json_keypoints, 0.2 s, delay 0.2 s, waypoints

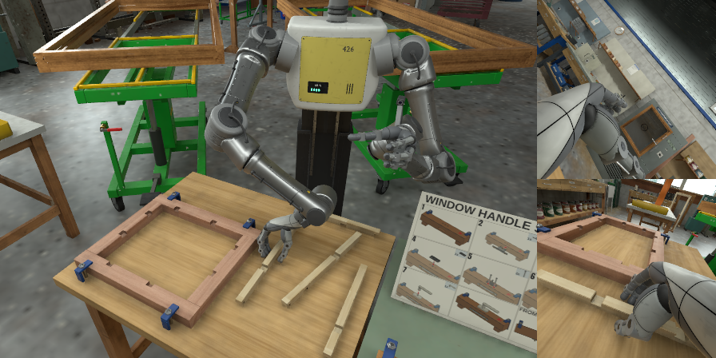R 546 -147 24, 33 -13 -93, -36 -93 1, 36, tips 14 25 134, 25 76 135, 6 76 135, -11 77 131. L 606 73 453, 50 -85 16, -84 -52 -14, 104, tips 9 10 133, 25 -112 135, 6 -113 135, -11 -113 131. Base. Camera 1316 -57 821, -82 -11 -56, -13 99 0
{"right": {"points": [506.5, -130.8, 136.4, 556.5, -121.1, 24.3, 536.4, -172.8, 24.6], "thumb": [14.3, 24.6, 134.3], "index": [24.8, 76.3, 135.4], "middle": [6.4, 76.3, 135.3], "ring": [-11.3, 76.7, 131.4]}, "left": {"points": [545.5, 175.1, 433.9, 553.7, 40.7, 444.6, 657.7, 105.4, 461.7], "thumb": [8.8, 9.9, 133.1], "index": [24.9, -112.5, 134.8], "middle": [6.5, -112.5, 135.3], "ring": [-11.4, -113.2, 131.3]}, "base": [0.0, 0.0, 0.000]}

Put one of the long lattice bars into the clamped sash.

{"right": {"points": [505.8, -131.3, 133.1, 554.0, -125.3, 21.0, 537.4, -168.6, 21.1], "thumb": [15.3, 32.6, 134.3], "index": [24.8, 70.3, 135.4], "middle": [6.5, 70.3, 135.3], "ring": [-11.3, 77.4, 131.3]}, "left": {"points": [545.6, 175.1, 433.6, 553.8, 40.7, 444.2, 657.8, 105.4, 461.4]}, "base": [0.6, -0.7, 0.000]}
